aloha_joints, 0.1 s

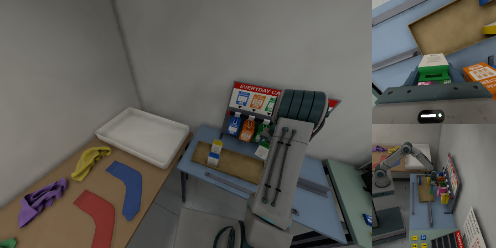R joints 10 40 -17 94 15 49 -4, 567 -203 184, -1 1 -100, 49 87 0, 65. Torso joints 559. Base. Camera 5 166 816, 72 14 -68, 20 -98 0
[0.176, 0.701, -0.293, 1.645, 0.257, 0.848, -0.068, 0.59, 0.559, 0.000, 0.000, 0.000]

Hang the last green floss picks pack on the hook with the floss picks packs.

[0.113, 0.656, -0.380, 1.619, 0.287, 0.943, 0.192, 0.56, 0.559, 0.000, 0.000, 0.000]
